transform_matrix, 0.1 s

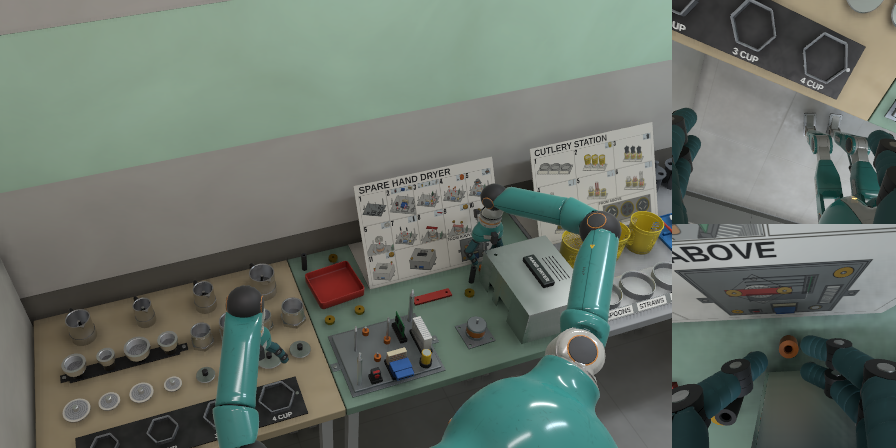R 529 -462 905, 0 1 -100, -35 -94 -1, 25, tips 0 -21 145, 12 21 147, -12 20 147. L 484 328 1085, 0 0 -100, 0 -100 0, 126, tips 0 75 145, 12 -74 147, -12 -74 147. Base. Camera -331 736 2346, 58 -45 -68, -62 -78 -1
right matrix: 0.938 -0.347 0.005 0.529 -0.347 -0.938 0.008 -0.462 0.002 -0.009 -1.000 0.905; gripper: 0.025; thumb: 0.000 -0.021 0.145; index: 0.012 0.021 0.147; middle: -0.012 0.020 0.147
left matrix: 1.000 0.000 0.000 0.484 0.000 -1.000 0.000 0.328 0.000 0.000 -1.000 1.085; gripper: 0.126; thumb: 0.000 0.075 0.145; index: 0.012 -0.074 0.147; middle: -0.012 -0.074 0.147
base: 0.000 0.000 0.000

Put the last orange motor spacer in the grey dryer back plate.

right matrix: 0.938 -0.347 0.001 0.528 -0.347 -0.938 -0.005 -0.462 0.003 0.004 -1.000 0.886; gripper: 0.019; thumb: 0.000 -0.019 0.145; index: 0.012 0.018 0.146; middle: -0.012 0.018 0.146
